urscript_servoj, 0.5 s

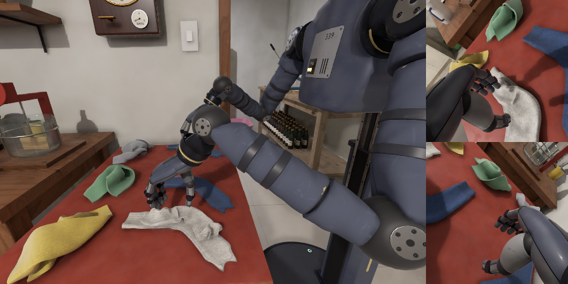R joints 15 31 -26 126 20 -88 29, 466 -170 908, 0 -1 -100, 98 18 0, 66, tips 15 6 124, 21 87 125, 4 87 125, -12 88 121, -27 88 110. L joints 15 21 -22 113 20 -82 13, 507 152 868, -2 0 -100, -96 29 2, 51, tips 15 -14 124, 21 -80 126, 4 -80 125, -13 -81 122, -27 -82 109. Torso joints 735. Base. Camera 417 548 1161, -1 -94 -35, -100 2 -3
servoj([0.2548, 0.5390, -0.4535, 2.2073, 0.3468, -1.5403, 0.5058]) # right
rq_move(80) # right
set_thumb([0.015, 0.006, 0.124]) # right
set_index([0.021, 0.087, 0.125]) # right
set_middle([0.004, 0.087, 0.125]) # right
set_ring([-0.012, 0.088, 0.121]) # right
set_little([-0.027, 0.088, 0.110]) # right
servoj([0.2589, 0.3703, -0.3887, 1.9777, 0.3423, -1.4267, 0.2296]) # left
rq_move(120) # left
set_thumb([0.015, -0.014, 0.124]) # left
set_index([0.021, -0.080, 0.126]) # left
set_middle([0.004, -0.080, 0.125]) # left
set_ring([-0.013, -0.081, 0.122]) # left
set_little([-0.027, -0.082, 0.109]) # left
set_torso([0.735])
set_base([0.000, 0.000, 0.0000])

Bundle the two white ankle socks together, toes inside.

rq_move(79) # right
set_index([0.021, 0.088, 0.125]) # right
set_little([-0.028, 0.089, 0.109]) # right
servoj([0.3014, 0.2431, -0.4319, 1.8296, 0.1249, -1.3986, 0.3952]) # left
rq_move(128) # left
set_thumb([0.015, -0.016, 0.124]) # left
set_index([0.021, -0.078, 0.125]) # left
set_middle([0.004, -0.078, 0.125]) # left
set_ring([-0.013, -0.080, 0.122]) # left
set_little([-0.027, -0.081, 0.109]) # left
